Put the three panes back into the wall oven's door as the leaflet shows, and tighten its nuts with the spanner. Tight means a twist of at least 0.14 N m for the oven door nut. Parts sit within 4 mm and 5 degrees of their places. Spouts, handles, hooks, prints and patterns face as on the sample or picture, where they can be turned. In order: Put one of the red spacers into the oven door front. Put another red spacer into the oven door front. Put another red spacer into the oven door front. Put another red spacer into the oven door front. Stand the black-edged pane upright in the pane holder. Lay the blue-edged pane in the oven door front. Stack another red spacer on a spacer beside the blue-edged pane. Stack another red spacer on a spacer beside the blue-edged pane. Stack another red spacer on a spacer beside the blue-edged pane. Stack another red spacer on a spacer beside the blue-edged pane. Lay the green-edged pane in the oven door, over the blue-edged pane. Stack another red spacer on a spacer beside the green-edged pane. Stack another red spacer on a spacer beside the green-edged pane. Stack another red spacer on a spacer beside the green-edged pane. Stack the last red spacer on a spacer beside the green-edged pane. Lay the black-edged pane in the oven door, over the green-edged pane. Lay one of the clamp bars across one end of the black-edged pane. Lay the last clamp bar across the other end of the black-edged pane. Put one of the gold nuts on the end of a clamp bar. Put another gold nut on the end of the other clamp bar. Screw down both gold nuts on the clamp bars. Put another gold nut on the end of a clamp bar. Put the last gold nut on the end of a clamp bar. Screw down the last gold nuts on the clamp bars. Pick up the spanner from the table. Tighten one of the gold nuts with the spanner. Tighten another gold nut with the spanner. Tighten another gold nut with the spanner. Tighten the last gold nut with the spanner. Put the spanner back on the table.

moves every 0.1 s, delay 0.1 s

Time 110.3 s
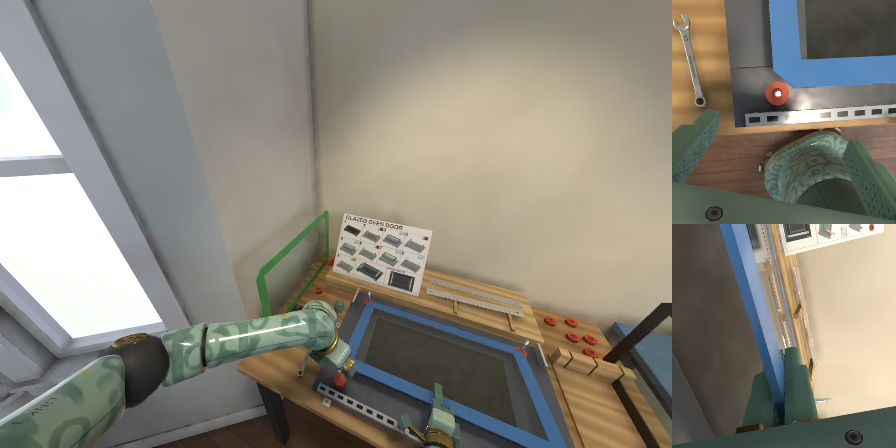C530 R572680331539521590508402519004e588615250 L498656337517596521577501437100e424588296 E500530

R500504497508501496500
R500502498507501497500
R500499499506501497500
R500498500503500499540
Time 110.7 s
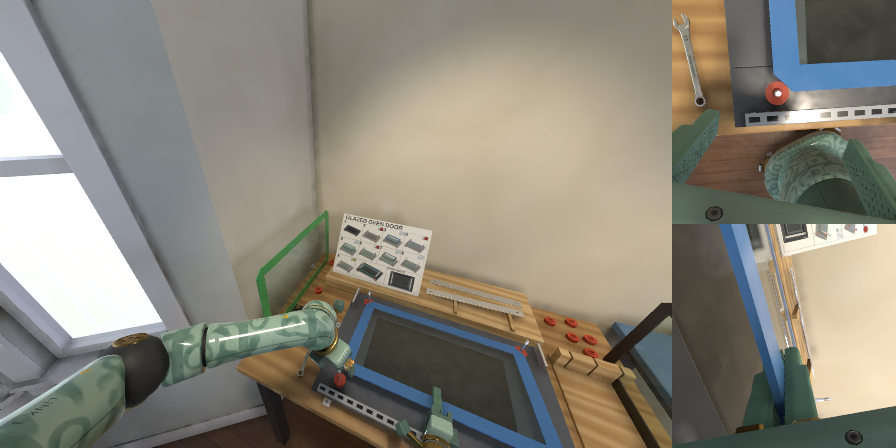C530 R572684330539515591506401514004e582618250 L498656337517596521577501437100e424588296 E500530

R500497500502500499540
R501498499502500499536
hold
hold
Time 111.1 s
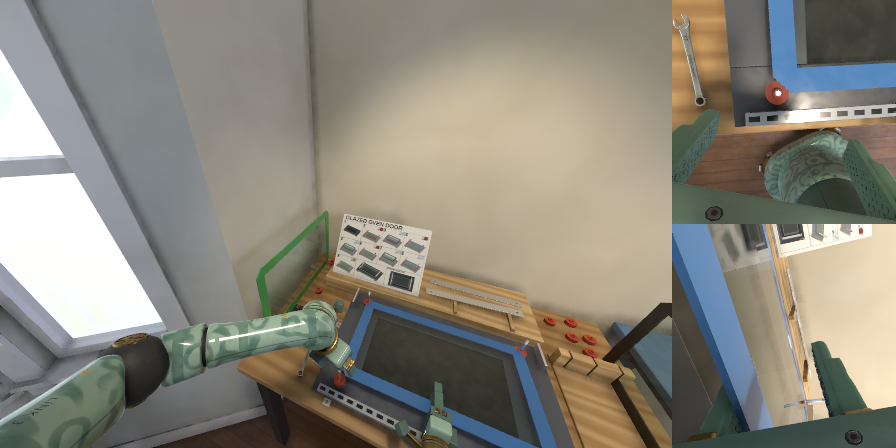C530 R572684331540513591505401512051e580618251 L498656338517596522577501437100e424588297 E500530

hold
R500501498
R500504499497500501500
R500507499495500502500
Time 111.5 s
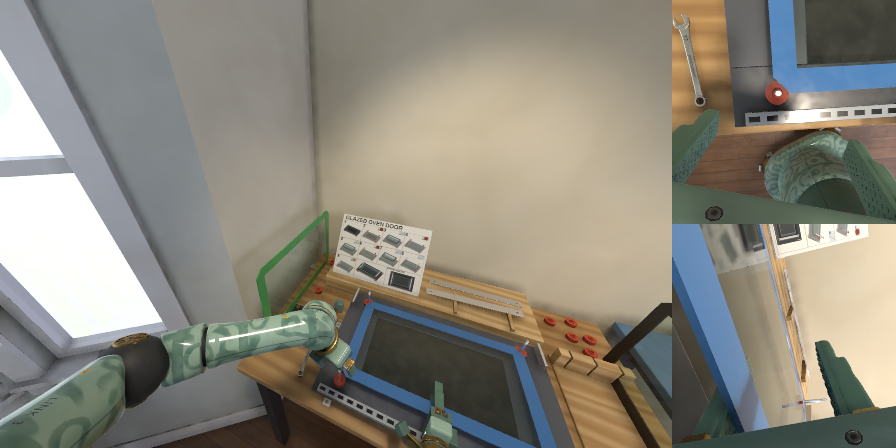C530 R572684331540511591504401511050e580618251 L498656338517596521577501437100e424588297 E500530

R499507496494500503500e507497503
R498507492494500503500e508498500
R494505486495500502500e507500493
R491501481e506502489
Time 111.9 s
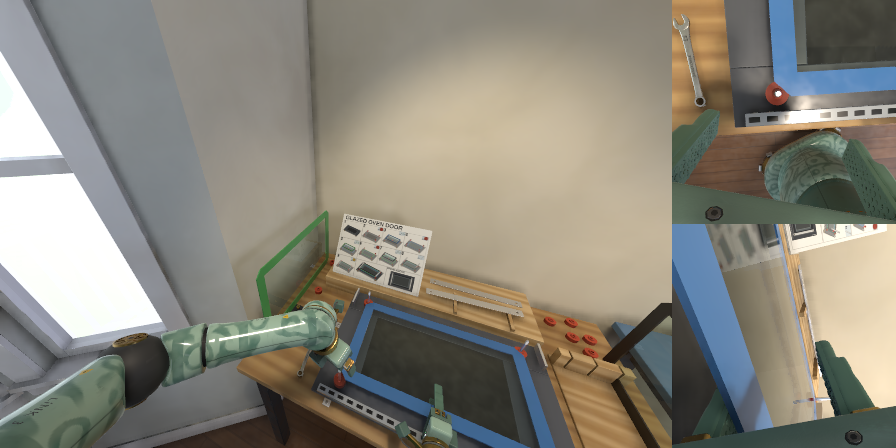C530 R572687330539519590507402517050e581618251 L498656337517596521577501437100e424588296 E500530

R490498478e505502488
R490498477e504502487
R491499479e503502488
R492498483
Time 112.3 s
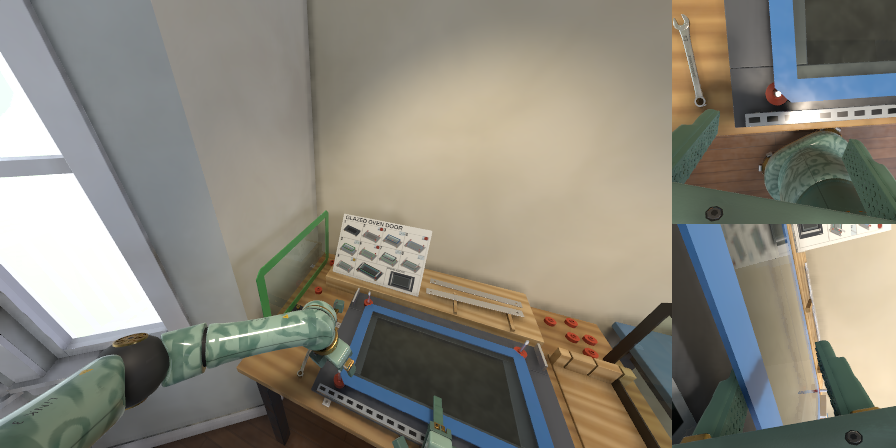C530 R568688322539520590508402519050e582619246 L498656337517596521577501437100e424588296 E500530

R495498490
R498498496500500500500
hold
hold
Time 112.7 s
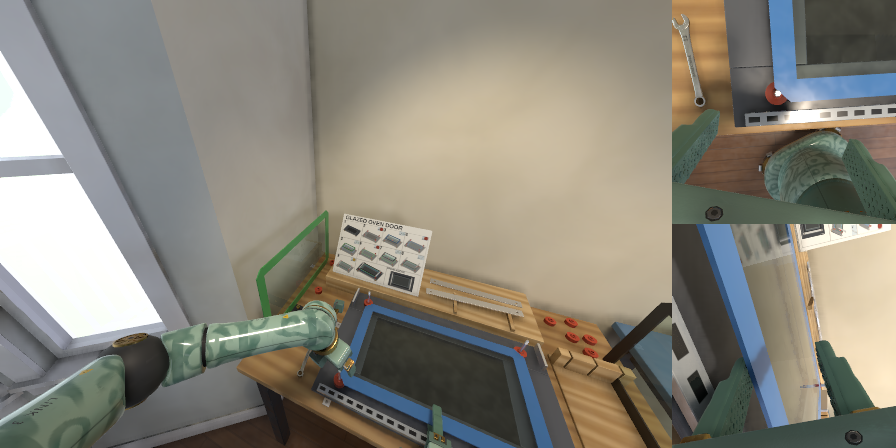C530 R567688318539521590508402519050e582619244 L498656337517596521577501437100e424588296 E500530

R500499500
R500499501
R501498503
R501498504
R502498505
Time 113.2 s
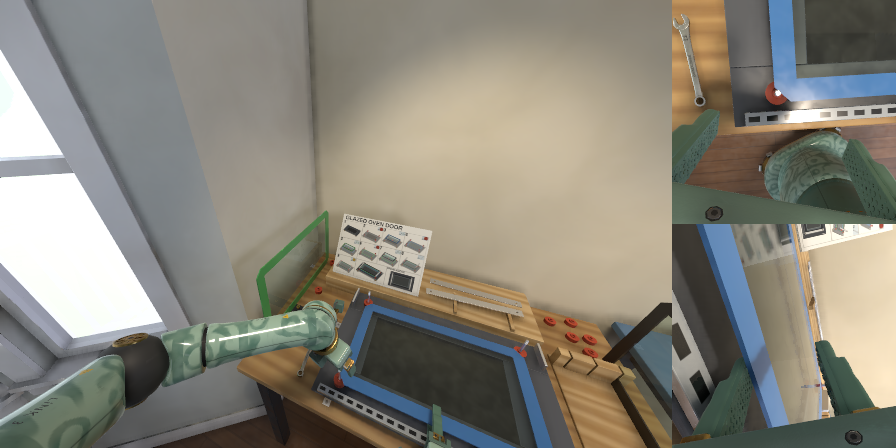C530 R567688319539521589508402520050e582619245 L498656338517596522577501437100e424588297 E500530

R502498504
R502497504
R501497504
R501499502
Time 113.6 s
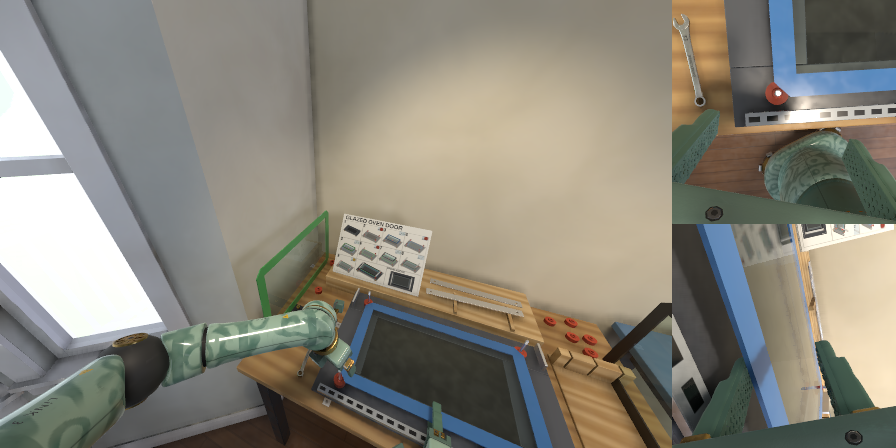C530 R567688320539522589508402520050e582619246 L498656338517596521577501437100e424588297 E500530

R501501501
R501503500
R501503500
R501503500
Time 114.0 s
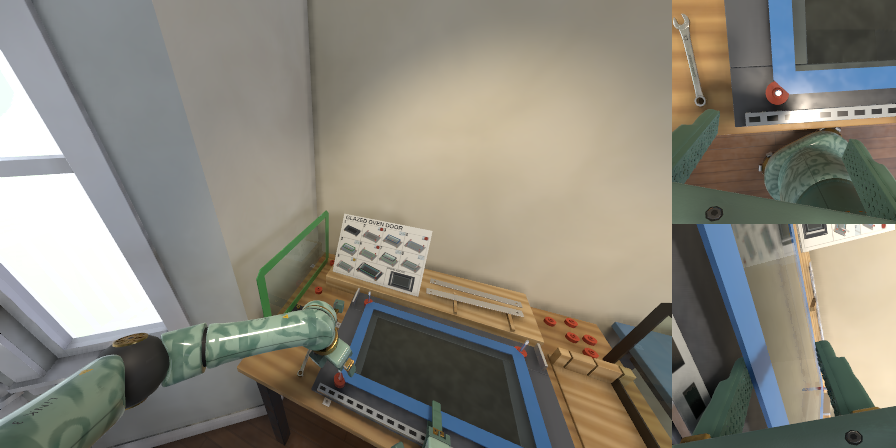C530 R568689321539521590508402520050e581619246 L498656338517596521577501437100e424588297 E500530

R501502500
R500502498
R499501495
R497500490
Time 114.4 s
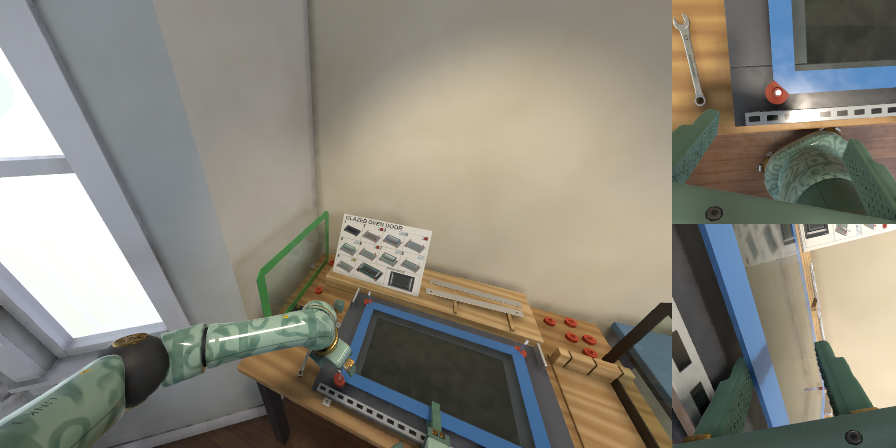C530 R568690321539521590508402520049e580620247 L498656338517596522577501437100e424588297 E500530

R495498485
R492495479
R491494478
R495495488
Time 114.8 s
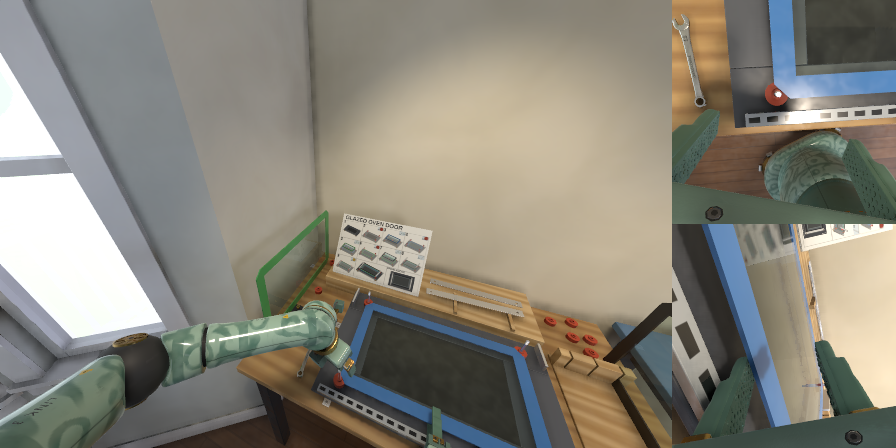C530 R566689316539521590508402519050e581620243 L498656337517596521577501437100e424588296 E500530

R498499496
hold
R500500500
L499499499500500500495
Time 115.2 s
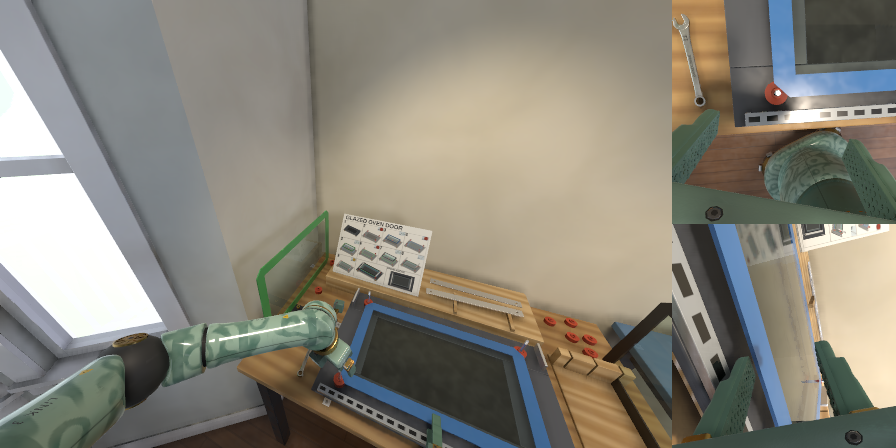C530 R564688313539521590508402519050e582620241 L498656338517596521577501437100e424588296 E500530

R502498499498500501500 L492497500500499500500
R505497499494500503500 L484495502500497500495
R508495499490500504500 L474492503500495500500
R509492498487500505500e532486503 L464489503500493500495
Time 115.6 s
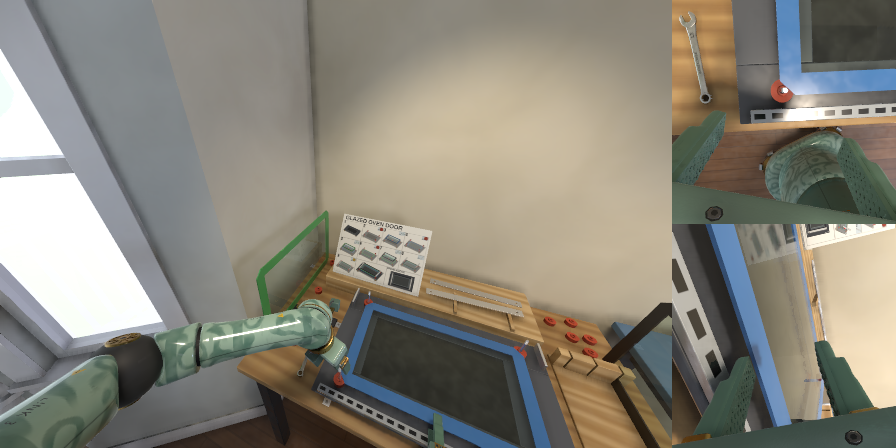C530 R565687313539526589510403524050e585619241 L494655338516596522579501438091e421587296 E500530

R510491497485500507500 L457487503500492500500
R511490497484500507500 L453486504499491500495
R512490498484500507500 L452485504499491500500
R511489498484500507500 L452485504500491501495
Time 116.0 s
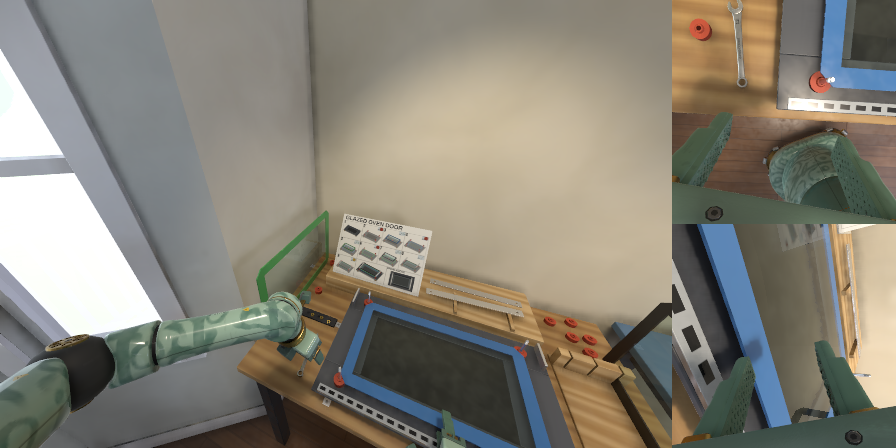C530 R570683312535548580520412544050e600611242 L476649340514596523586500448081e406583293 E500530

R508483498487500505500 L452486504500491501500
R504476498491500504500 L452486504499491500495
R496466500491500504500e517483506 L452486503499491500500
R488459502489500505500e513485510 L451485504500491501495
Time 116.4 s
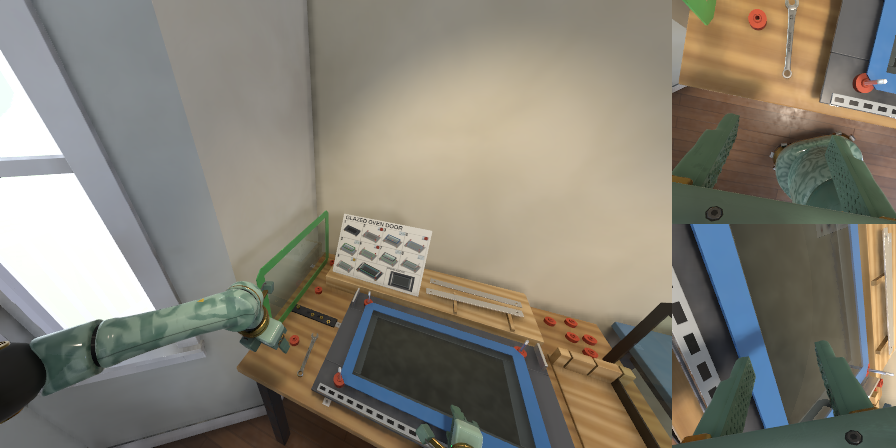C530 R573676311530566569527425560050e611603242 L454642342510596525592501461071e391577287 E500530

R482460504486500506500e506490513 L453486504500491501500
R479461505484500506500e500494517 L452485504499491500495
R478462504483501506500e495498520 L452486504499491500500
R477462504483501507500e491499524 L451486504499491501495
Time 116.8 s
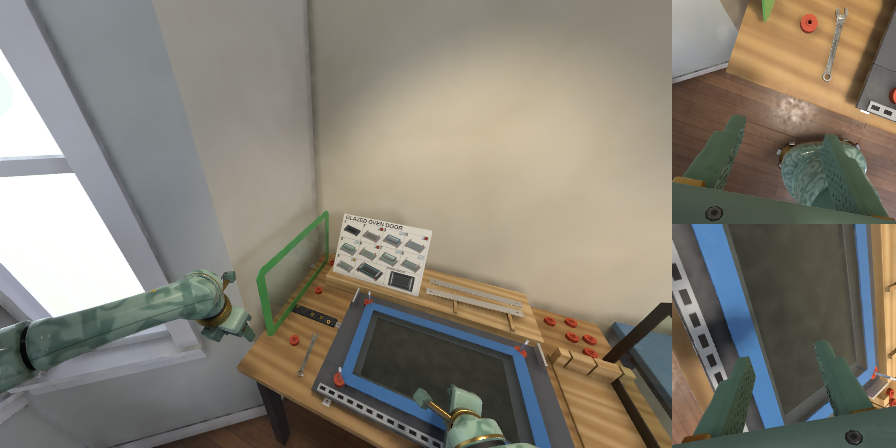C530 R566658312523581554533442574050e615597248 L433636344506596525597501474061e380570279 E500530

R477462504483500507500 L452486504500491501500
R478462504483500507500 L453486503500491500495
R478460504483501507500 L452485503499491500500
R478461504483501507500 L452485504499491500500
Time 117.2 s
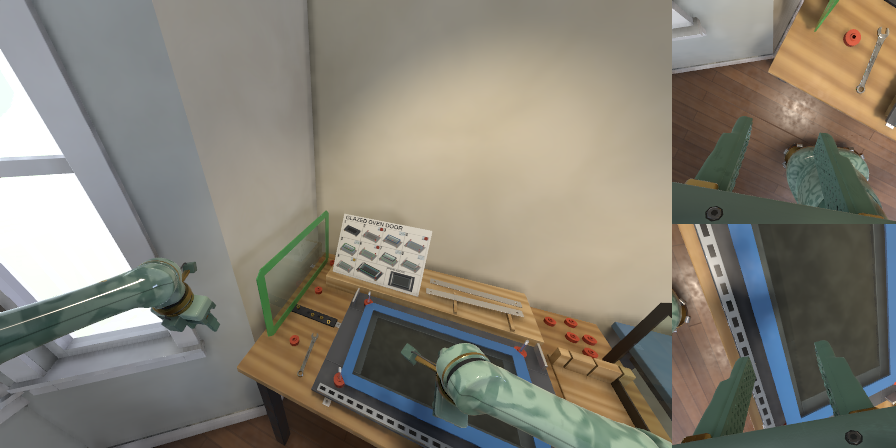C530 R556641314513594531538467587050e611596259 L411630345502597526599501488051e372564271 E500530

R479463504484500506500 L451485504500491501500
R481467503486501505500 L453486503500491501500
R486475502489501504500 L457487503500492500500
R491484501492501503500 L462488503500493500500
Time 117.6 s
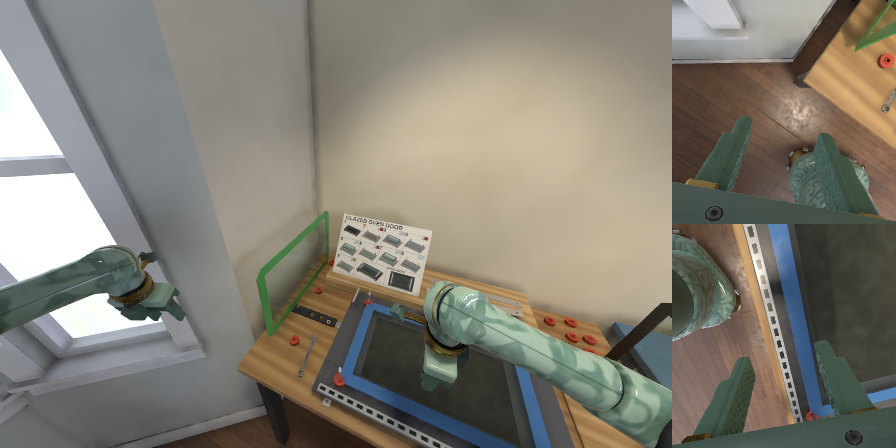C530 R547625315503600508540491591050e606588276 L390623347499597525600501502051e368560265 E500530

R496492501 L472491502500495501500
R499497501499500501500 L482494501500497501500
L492497500500498500500
hold
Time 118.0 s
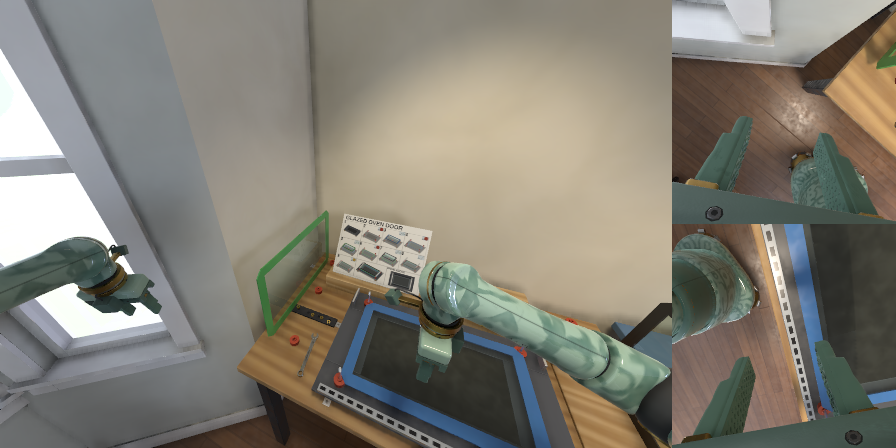C530 R545620316500600501540499591050e605584280 L377619348497597525600501509051e367558264 E500530

hold
hold
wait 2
L501500501
hold
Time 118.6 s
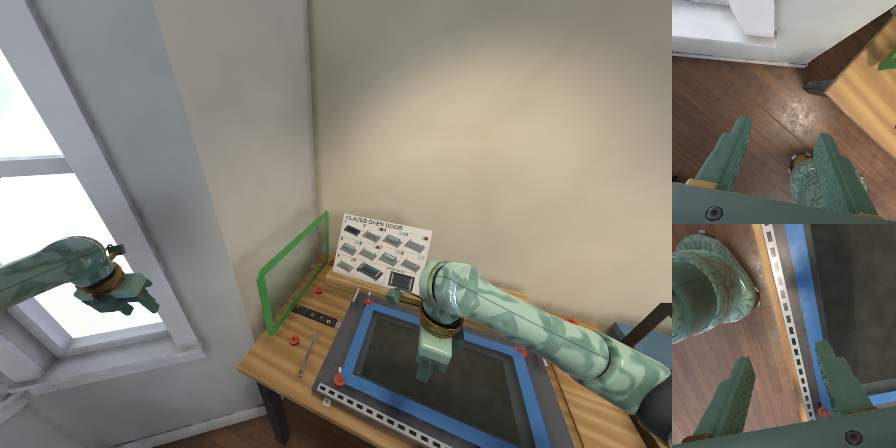C530 R545621316500600501540499591050e605584280 L376619348497597525599501510051e367558264 E500530

hold
hold
B501499500
B503494499
B507485499
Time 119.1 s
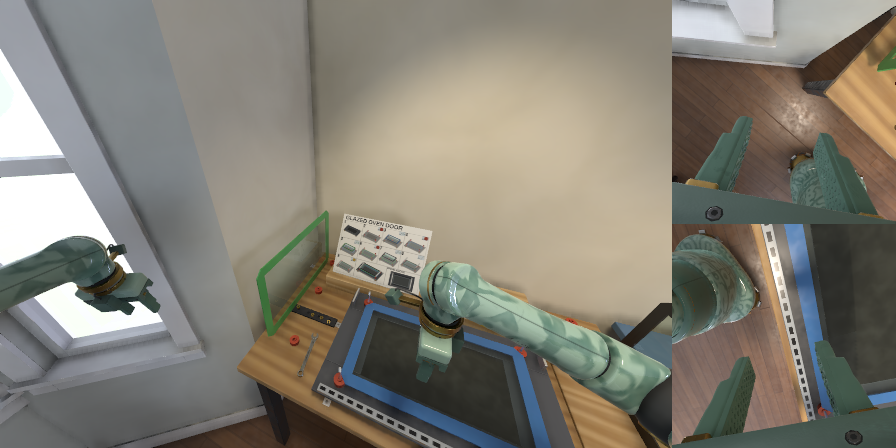C530 R545620316500600501540499591050e606584280 L377619349497597525599501510051e368558264 E500530

L503499501 B512475498
B516466497
B519459496
B523452496
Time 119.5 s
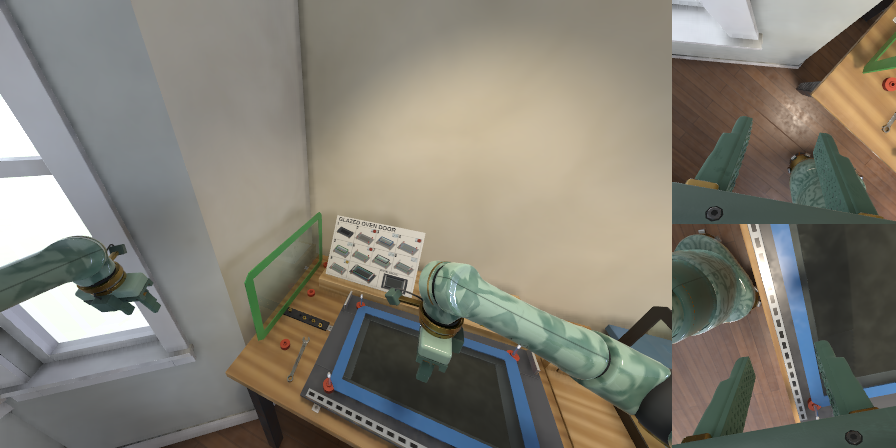C530 R545620316500600501541499591050e606584280 L377619349497597525599500510051e368558264 E500530

B525447495
B526445495
B527442495
B527444495
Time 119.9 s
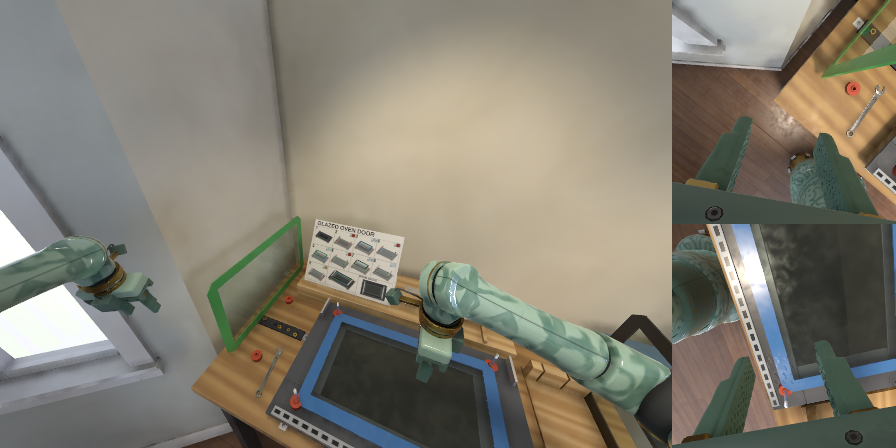C530 R545620316500600501541499591050e606584280 L377619349497597525599500510051e368558264 E500530

B526445495
B524448495
B522454496
B519461496
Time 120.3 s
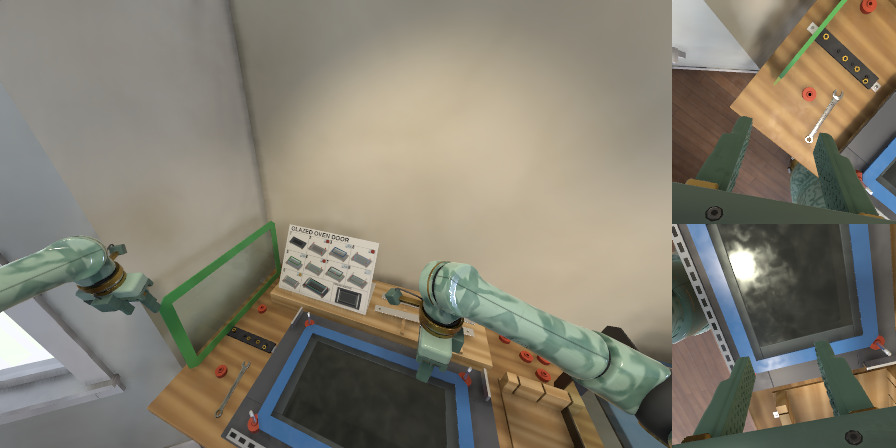C530 R545621315500600501540499591050e605584280 L377619348497597524599501510051e367558264 E500530

L498500499500500500500 B515468497
B511476498
B507485499
hold
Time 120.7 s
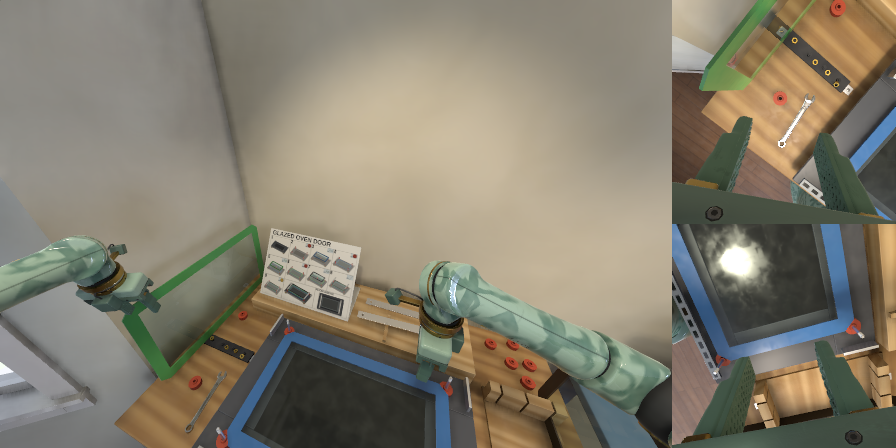C530 R544621315500600501540500591050e605584280 L376619348496597524599501510051e367558264 E500530

hold
hold
hold
hold
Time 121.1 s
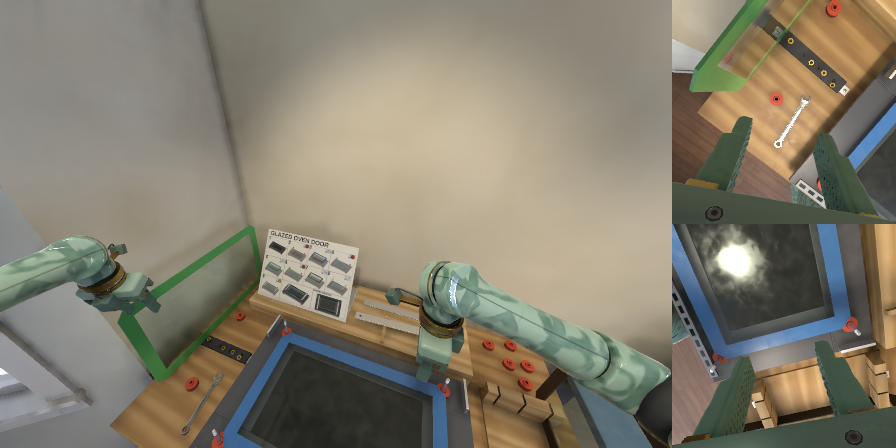C530 R545620316500600501541499591050e606584280 L377619349497597524599501510051e368558264 E500530

hold
hold
hold
hold
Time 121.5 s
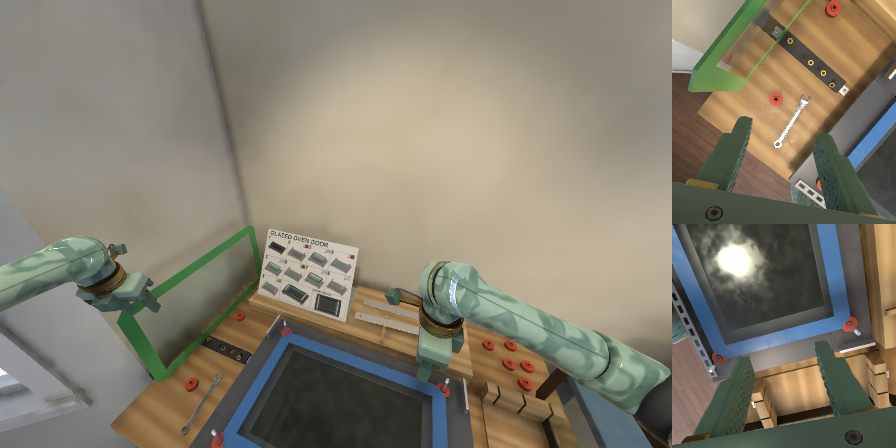C530 R545621316500600501540499591050e605584280 L377619349496597524599501510051e367558264 E500530

R500503500e504495503 L500503500e500505500
R501509500e507493506 L501508500e500512500
R501514500e507497506 L501514500e500519500
R500518500e506503506 L500519500e500523500
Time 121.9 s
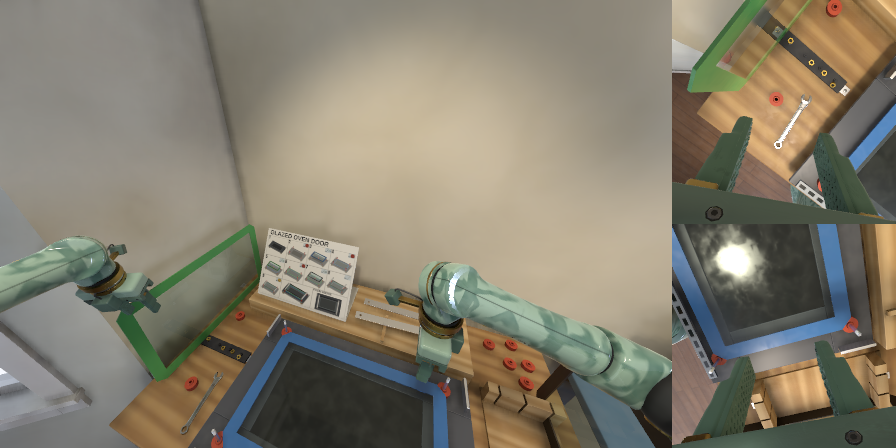C530 R545621315500600501541499591050e607580281 L377619349497597524599501510051e368558264 E500530

R500523500e505508505 L499524499e500525500
R500526499e504511504 L499526499e500526500
R500524500e503512504 L500524500e500524500
R500521500e502513504 L501521500e500522501
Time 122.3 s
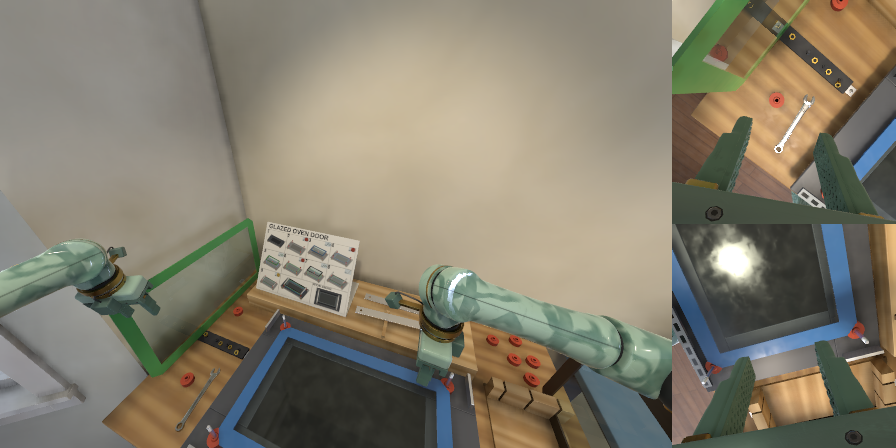C530 R545622314500600501540499591050e609575282 L377621347497597524599501510051e368561263 E500530

R500518500e502513504 L500518499e499521500
R500518500e502514504 L500518499e499521500
R500520499e502515503 L500520500e499521501
R501519499e502514503 L500520500e499520501
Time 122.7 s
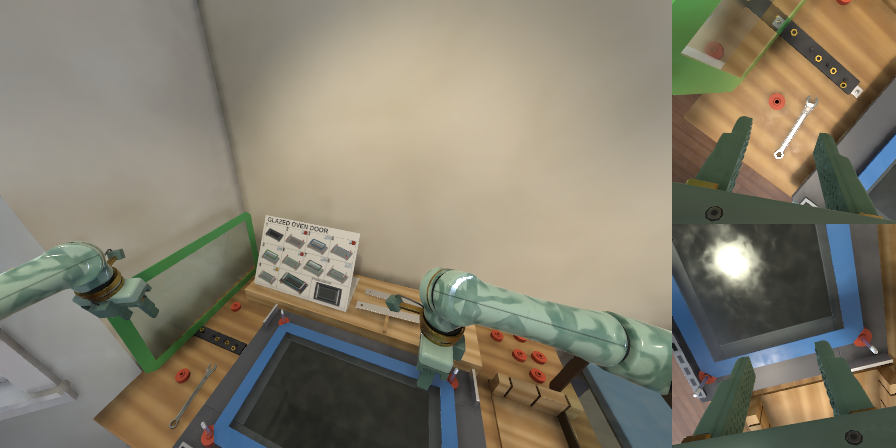C530 R544622313500600501540499591050e610572282 L377621346497597524599501510051e367561261 E500530

R501519499e502515504 L500520500e499521501
R500519500e501516505 L500519500e499522501
R500522500e501517505 L500521499e499523501
R500521500e501516504 L500521500e499522500
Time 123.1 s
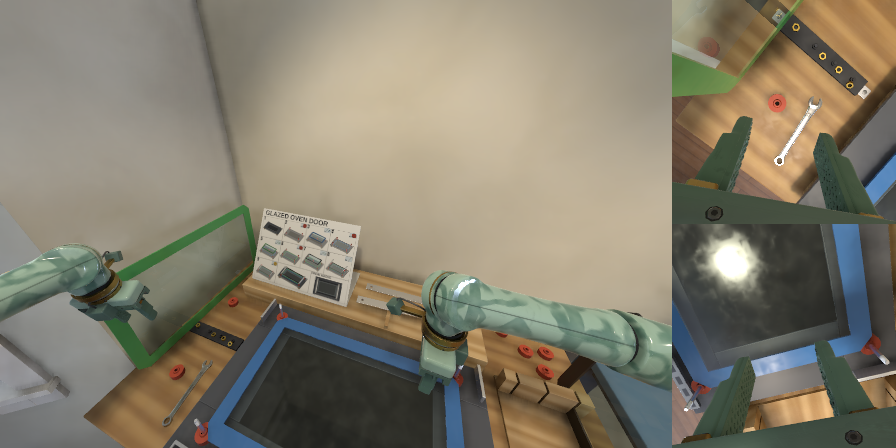C530 R545622311500600501540499591050e611570282 L377621344496597524599501510051e367562260 E500530

R500520499e501516504 L500520500e499520501
R500518499e502515505 L500519499e499519501
R500518500e502514505 L500518499e498520500
R501519500e502514505 L500519499e499521500
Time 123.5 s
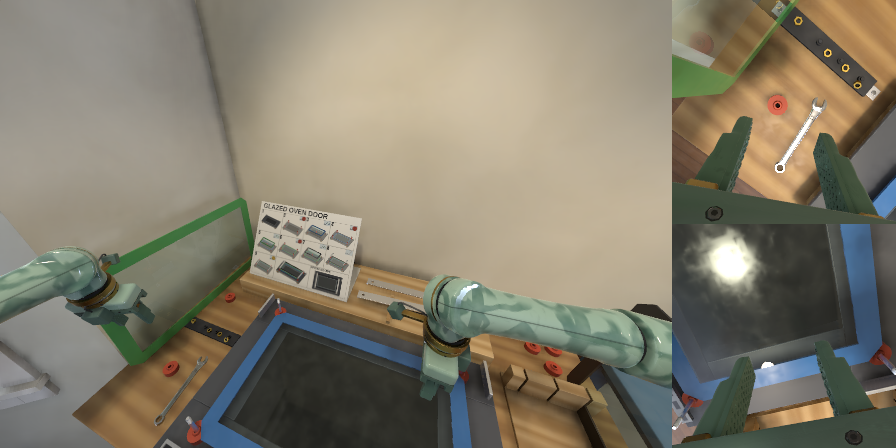C530 R544622309500600501540499591050e612568282 L376621342496597524599501510051e366562258 E500530

R501516500e502512506 L500516500e499519500
R500512499e502509506 L500511500e498517500
R500506499e501504505 L501506499e499511500
Re500498502
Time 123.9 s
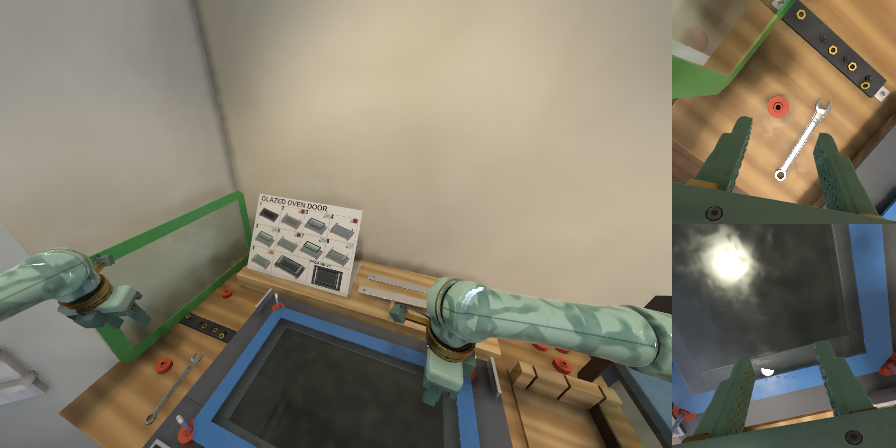C530 R544621306500600501540499591050e613564282 L376619339496597524599501510051e365561255 E500530

L500499499
hold
hold
hold
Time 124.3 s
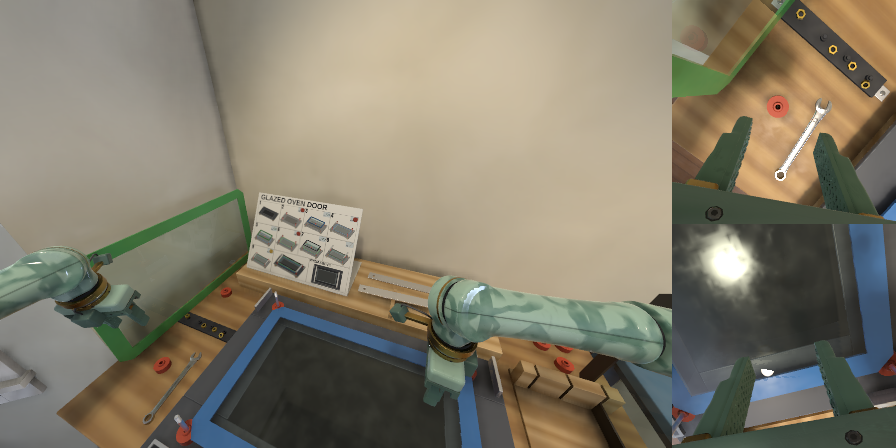C530 R545620306500600501540499591050e613563282 L377619339497597524599501510051e365561255 E500530

R507502502500498498500 L500508500
R516504506499496497500 L500517500
R527507511499494495500 L500529501
R536509514499492493500 L501538502
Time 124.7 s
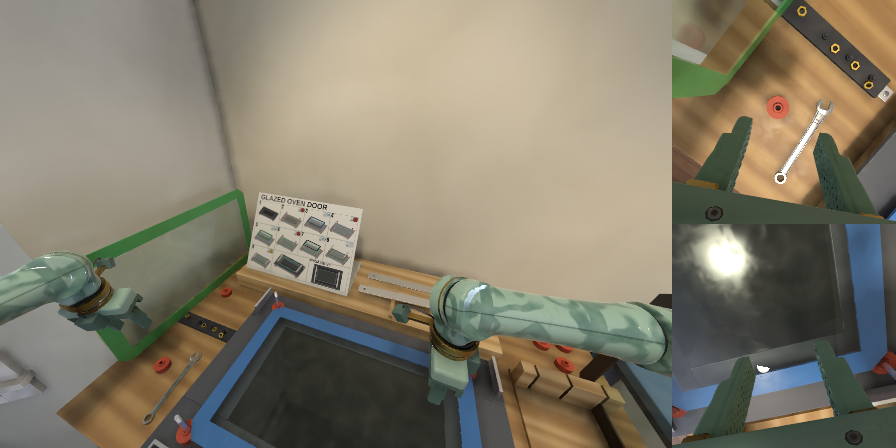C530 R548621307502600500538499593050e614563281 L376623339496597524599501510051e366563255 E500530

R542511516499491491500 L501545502500501500500
R547512518499490490500 L501548501
R548511519498489490500 L500545501
R548511519498489490500 L500540501
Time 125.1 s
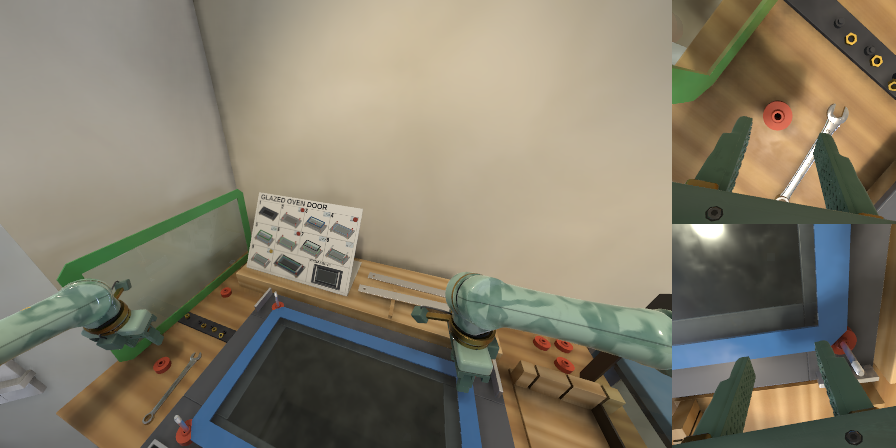C530 R566626314515599499524497597050e618563276 L377642340497597524600501509051e369571257 E500530

R548511519499489490500 L500530500
R546511519500489490500 L500518500
R548511519501489490500 L500509499
R547510519501489490500
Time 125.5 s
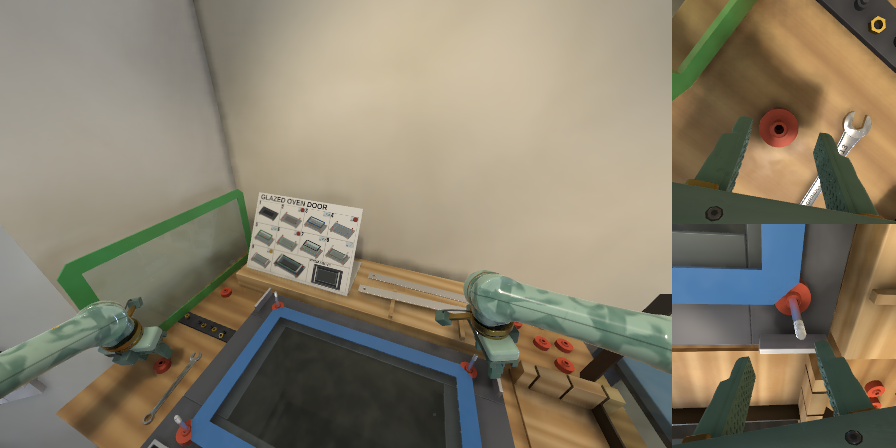C530 R587631322529596500507498600050e621564272 L377656340497597524600501509051e373577259 E500530

R547510520501489490500
R546511521502489490500
R547511521502489490500
R547510521502489491500
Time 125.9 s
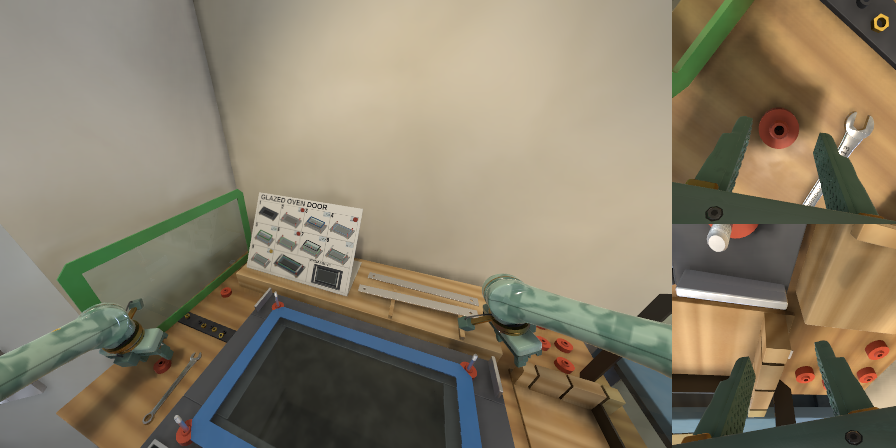C530 R609636331543590506490498599050e622566269 L377656340497597524600501509051e373578259 E500530

R546510521503489491500
R546510522504489490500
R545509522504489490500
R545509522504488491500
